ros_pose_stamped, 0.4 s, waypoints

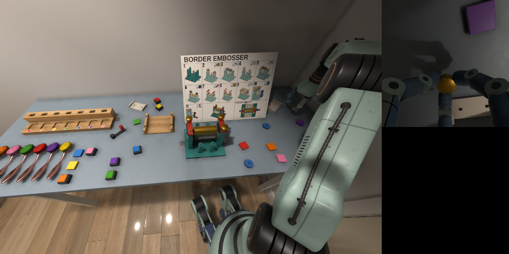R 358 -495 38, 0 -1 -100, 25 97 -1, 19, tips 0 -17 146, 16 10 146, -15 8 147. Base. Camera 76 185 507, 57 -20 -80, -34 -94 0
pose: {position: {x: 0.3577, y: -0.4949, z: 0.0382}, orientation: {x: 0.127, y: 0.992, z: -0.003, w: 0.001}}
gripper: {position: 0.0191}
thumb: {thumb_x: 0.0000, thumb_y: -0.0166, thumb_z: 0.1461}
index: {index_x: 0.0162, index_y: 0.0095, index_z: 0.1465}
middle: {middle_x: -0.0151, middle_y: 0.0082, middle_z: 0.1465}
base: {forward: 0.0000, left: 0.0000, turn_left: 0.000}

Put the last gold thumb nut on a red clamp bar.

pose: {position: {x: 0.3577, y: -0.4951, z: 0.0547}, orientation: {x: 0.132, y: 0.991, z: 0.001, w: 0.002}}
gripper: {position: 0.0047}
thumb: {thumb_x: 0.0000, thumb_y: -0.0044, thumb_z: 0.1399}
index: {index_x: -0.0011, index_y: 0.0000, index_z: 0.1369}
middle: {middle_x: 0.0021, middle_y: -0.0009, middle_z: 0.1364}
base: {forward: 0.0004, left: -0.0004, turn_left: 0.000}
